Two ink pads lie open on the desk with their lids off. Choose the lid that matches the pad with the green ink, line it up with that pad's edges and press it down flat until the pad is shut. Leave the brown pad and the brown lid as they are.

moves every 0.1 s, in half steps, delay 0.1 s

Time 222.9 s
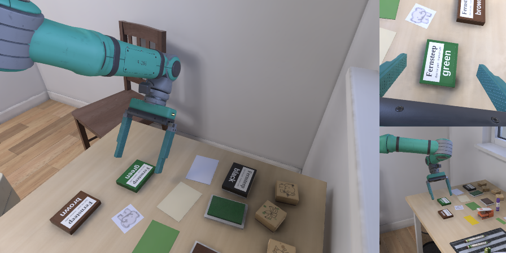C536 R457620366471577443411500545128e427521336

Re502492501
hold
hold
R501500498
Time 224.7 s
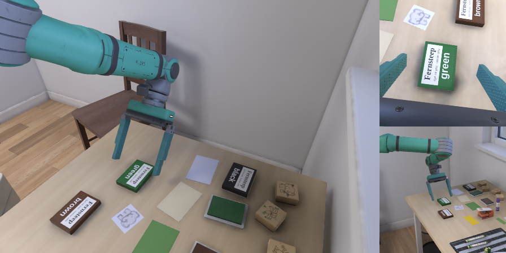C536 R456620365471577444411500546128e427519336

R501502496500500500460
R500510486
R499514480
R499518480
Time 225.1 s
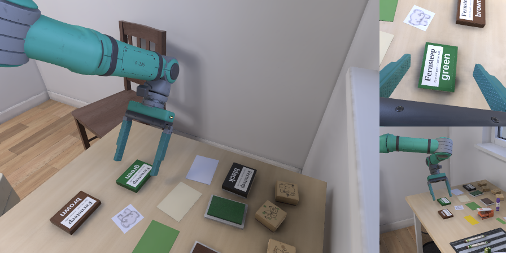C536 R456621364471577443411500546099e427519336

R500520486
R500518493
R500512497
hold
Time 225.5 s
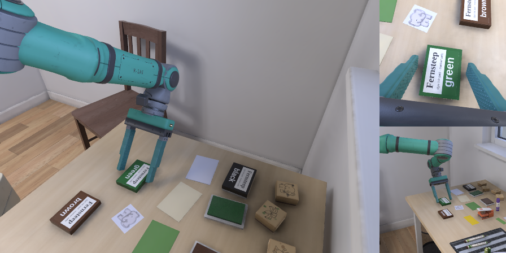C536 R456625361471577444411500546088e425521335

hold
hold
R502500501
R500500500500500500466
hold
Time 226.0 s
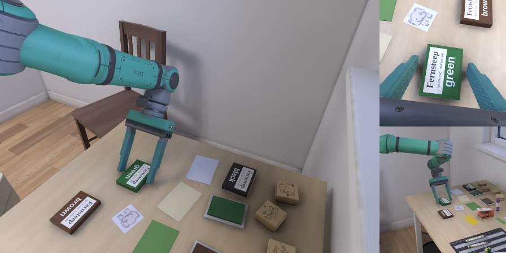C536 R456626361471577443411500546088e426521335

hold
hold
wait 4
R502498504
R501498506
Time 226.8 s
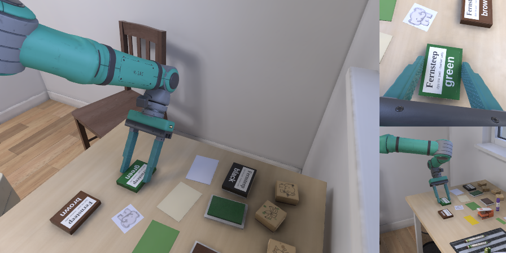C536 R456626361471577443411500545067e425521335

R500500503
hold
hold
R503486500500494500500
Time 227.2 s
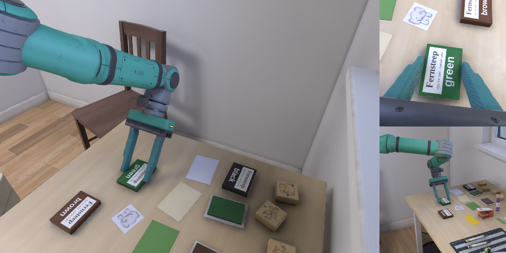C536 R456626361471577444411500546067e426521335

R507474497500486500500
R513468495500476500500
R521468491500468500500e504454498
R528468488500464500500
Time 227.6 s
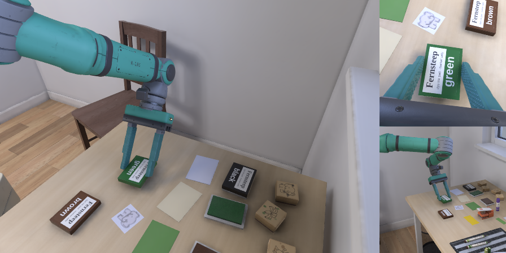C536 R458621360479577440406500533067e426517334

R534472487500464500500
R538476485500462500500
R542478486500462500500
R546480483500462500500
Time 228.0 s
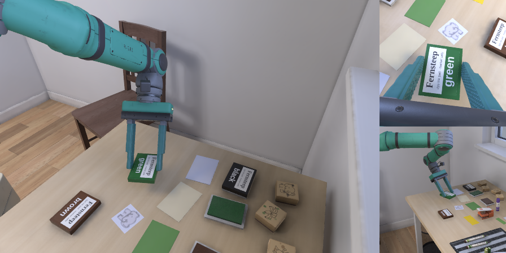C536 R466615357496577437400500506067e426508334

R549482483500464500500
R550486481500464500500
R553490481501462498500
R555492480501462498500e486466492
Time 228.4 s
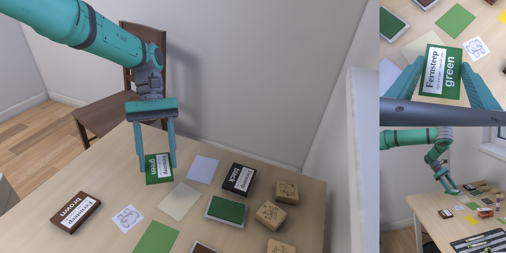C536 R476611354513577438402499479067e424500333

R555494480500462500500
R557496481500462500500
R554500482501462498500
R554500482501462498500e466506476
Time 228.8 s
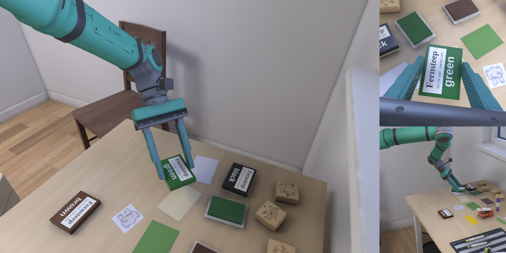C536 R488611349530578444412499452067e421494331

R553502484501462498500e462516471
R553506484501462498500e469506478
R551508487501462498500
R545510488501462498500e474504484
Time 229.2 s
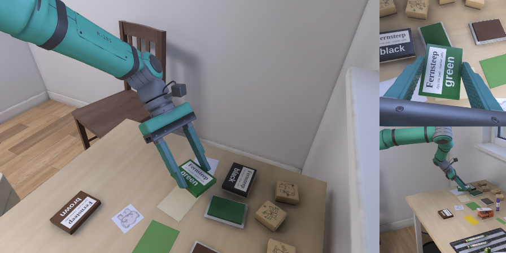C536 R500612346544578455429500430067e415495327

R541510490501464498500e463522476
R539514490500464500500e466524479
R535516493500464500500e478510487
R525514496501468498500e486500492
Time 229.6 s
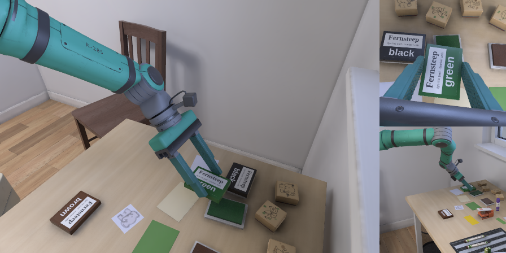C536 R509614344555578469451500413067e409497323

R517510497501474498500
R511508498500482500500
R506506499500490500500
R502502501
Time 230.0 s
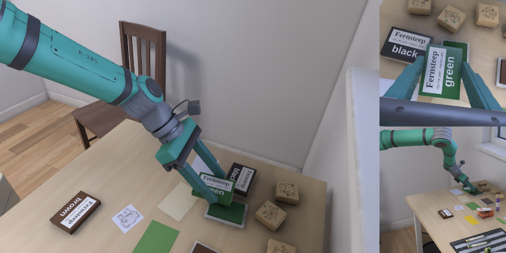C536 R512617343559578479466500406067e407497322

R500500500500498500500
hold
hold
R508504489
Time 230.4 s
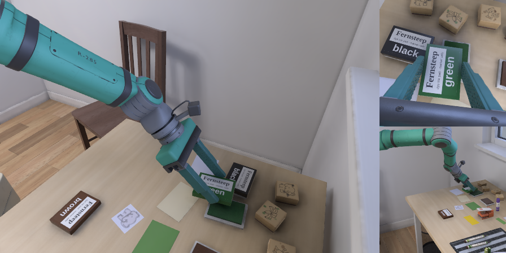C536 R512617343560578480468500405067e407497322

R517506475500502500500e497520498
R527510465e492532494
R528512461500502500500
R522514469
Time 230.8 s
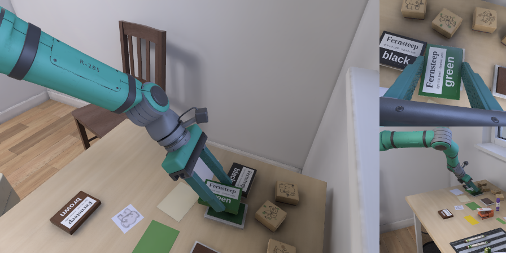C536 R517619337559578479467500406067e407500321

R514516480
R507516490
R504514498
R502512501
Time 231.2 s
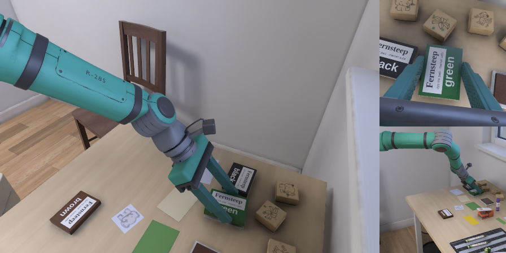C536 R519622333559578479467500406067e408503322

R500512500
hold
hold
hold
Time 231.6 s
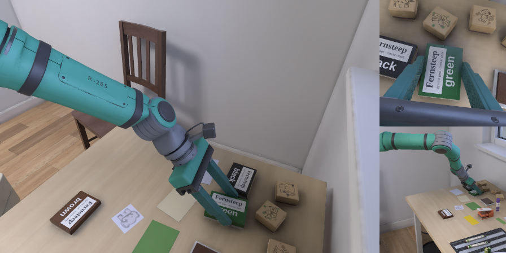C536 R519624333559578479467500406067e408505322

R499506502
R500512500
R500514500
R499518502500502500500
hold
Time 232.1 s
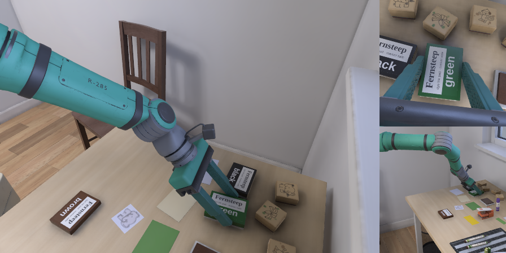C536 R520625333560577479467500406067e408507322

hold
R499510502
R499504502
R499502502
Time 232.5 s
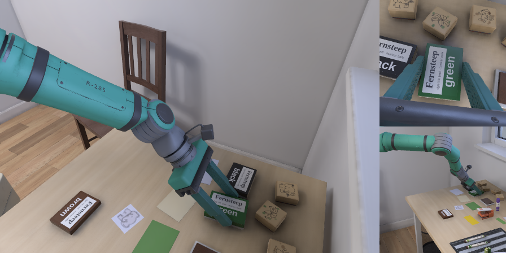C536 R519625333561577479466501406067e407507321

hold
hold
R499504502500500500511
hold
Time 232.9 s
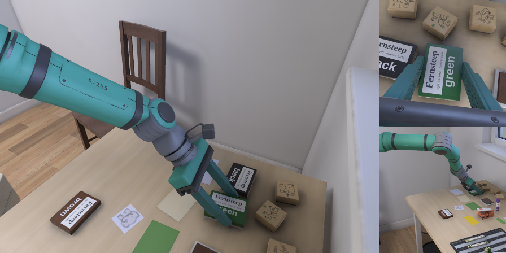C536 R519624333560577478466500406067e408507322

hold
hold
R497494500
R496480499
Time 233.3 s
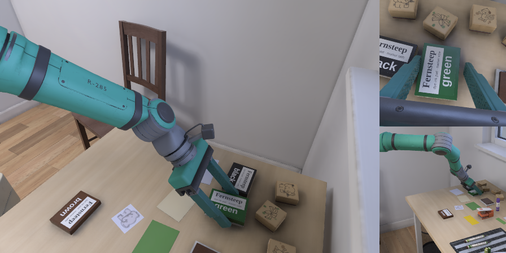C536 R519624334560577479466501406078e408507322

R497470498
R498474499
R499482502
hold
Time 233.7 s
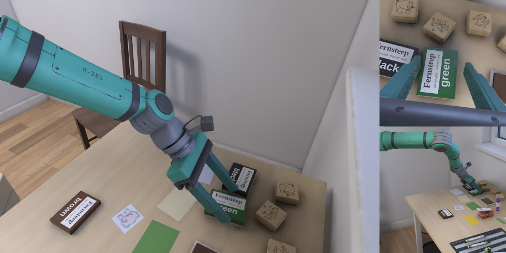C536 R519619334560577478466500406078e407502321

hold
hold
R500500500500500500460
R500500500500500500460
R500500500500500500460
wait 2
R500500500500500500461
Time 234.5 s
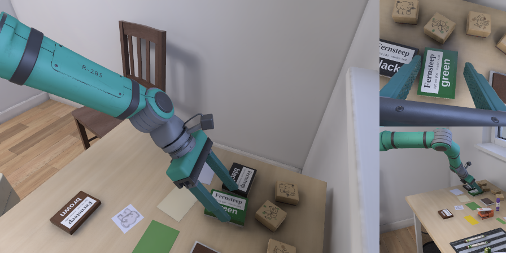C536 R519619334560577478466500406075e407502321

hold
hold
R500502500
R500510500
R500516500
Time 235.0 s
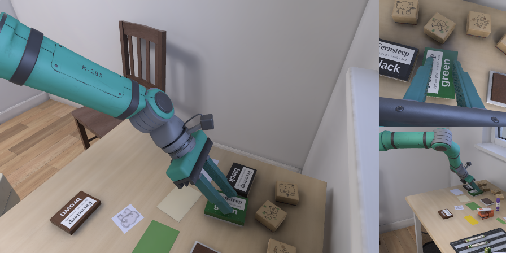C536 R519619334560577478466500406036e407502321

R500520500
R500522500
R500530500
R500536500500500503500
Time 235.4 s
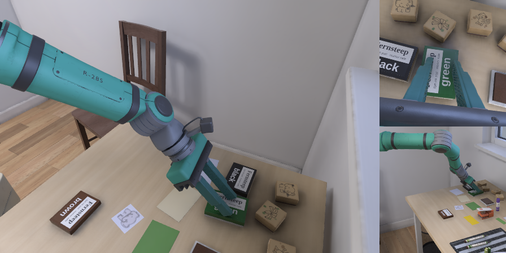C536 R519621334560577478466500406036e407504321

R500542500
R500546500
hold
R500538500
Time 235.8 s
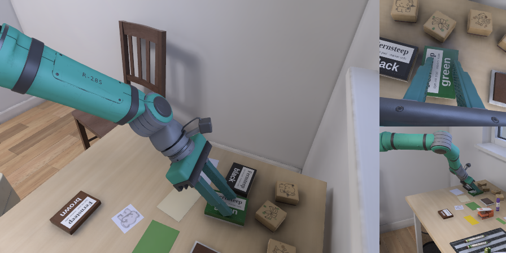C536 R519621334561576478466500406036e406505321

R500526500
R500512500
R500496500
R500490500
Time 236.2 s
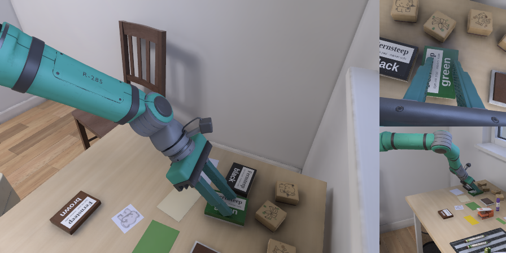C536 R519621334561577478466500406036e407504321

R500490500
hold
hold
hold
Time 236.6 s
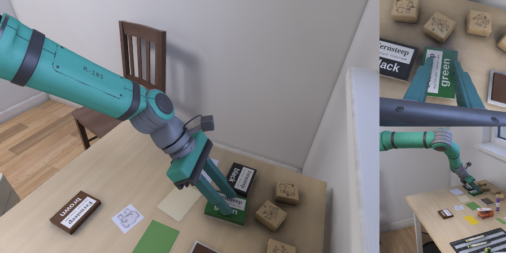C536 R519620334560577478466500406036e408502322

R500486500500500500540
R497470500500500500540
R490448503500500500540
R480434508500500500510
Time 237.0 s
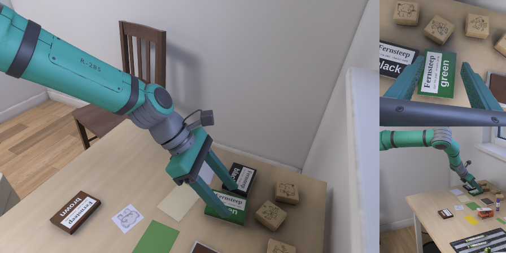C536 R518615334560577478466500406076e407499322

R468430511
R460438516e458454487
R465448515e453478484
R476462510e465484487
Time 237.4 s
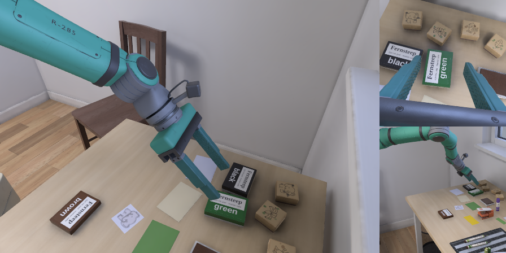C536 R511601336560577478466500406078e401487320

R488478504e483488496
hold
hold
hold
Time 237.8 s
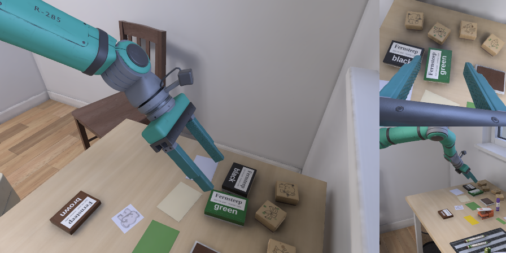C536 R509597337560577478466500406078e396485318

hold
hold
hold
hold
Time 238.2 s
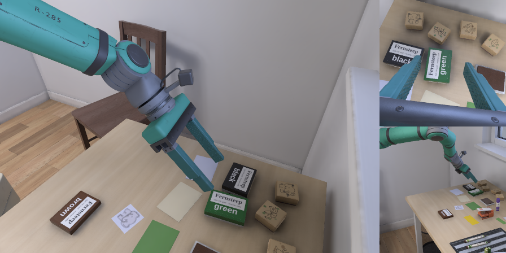C536 R509597337560577478466500406078e396485318

hold
hold
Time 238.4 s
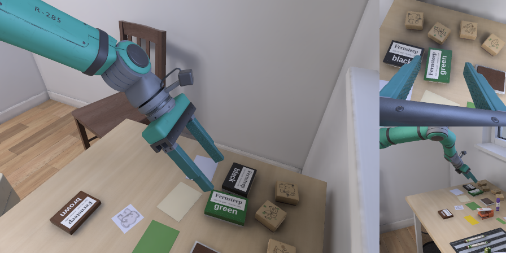C536 R509597337560577478466500406078e396485318

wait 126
R500500500
R500500503
R502500504
done
